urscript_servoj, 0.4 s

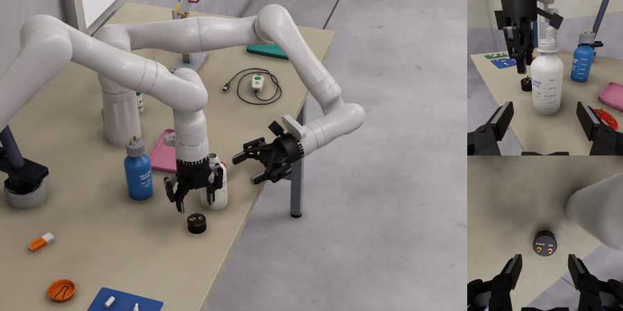R joints 51 49 2 72 -2 59 96, 441 116 86, 0 0 -100, 59 81 0, 65. L joints -39 88 -43 60 -11 101 131, 477 289 73, -50 -86 -14, -87 50 0, 85. Camera 1249 -1003 1284, -42 67 -61, 86 51 -3
servoj([0.8817, 0.8635, 0.0423, 1.2592, -0.0415, 1.0228, 1.6749]) # right
rq_move(61) # right
servoj([-0.6774, 1.5364, -0.7459, 1.0458, -0.1978, 1.7608, 2.2891]) # left
rq_move(0) # left

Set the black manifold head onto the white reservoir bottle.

servoj([0.8814, 0.9077, 0.0353, 1.2952, -0.0375, 0.9383, 1.6692]) # right
servoj([-0.6776, 1.5355, -0.7457, 1.0464, -0.1980, 1.7605, 2.2888]) # left
